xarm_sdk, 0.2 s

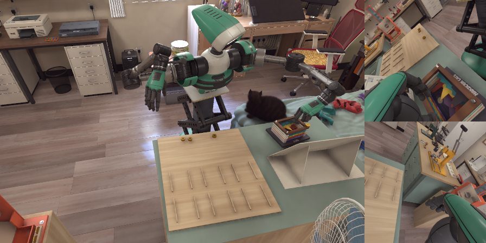R 327 -449 309, 0 0 -100, 76 -65 0, 96, tips 15 -12 123, 21 106 124, 4 106 125, -13 107 122, -28 104 102. L 570 254 126, 1 1 -100, 23 97 1, 30, tips 15 -24 124, 23 -69 126, 6 -69 126, -10 -40 66, -21 -39 60. Base. Camera 1133 -711 925, -68 32 -66, 42 91 0
right.set_servo_cartesian([327.0, -448.9, 308.9, -179.9, -0.1, 49.4])
right.set_gripper_position(850)
right.move_thumb(15.0, -12.1, 123.1)
right.move_index(21.1, 105.7, 124.2)
right.move_middle(4.0, 106.3, 125.3)
right.move_ring(-12.5, 106.7, 121.6)
right.move_little(-28.1, 104.4, 102.2)
left.set_servo_cartesian([570.1, 254.1, 126.3, 179.5, 0.3, 166.5])
left.set_gripper_position(264)
left.move_thumb(15.1, -24.2, 124.4)
left.move_index(23.4, -68.9, 125.6)
left.move_middle(6.5, -69.0, 125.5)
left.move_ring(-9.9, -40.4, 65.8)
left.move_little(-21.5, -39.3, 59.7)
base.move(0.0, 0.0, 0.0)

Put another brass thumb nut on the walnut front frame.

right.set_servo_cartesian([326.9, -449.2, 308.8, -179.9, -0.1, 49.4])
right.move_thumb(14.9, -12.0, 123.1)
right.move_middle(3.9, 106.3, 125.3)
left.set_servo_cartesian([543.6, 195.0, 127.3, 179.7, 0.2, 166.1])
left.set_gripper_position(263)
left.move_thumb(14.9, -24.3, 124.4)
left.move_middle(6.5, -69.7, 125.5)
left.move_little(-21.3, -39.3, 59.8)
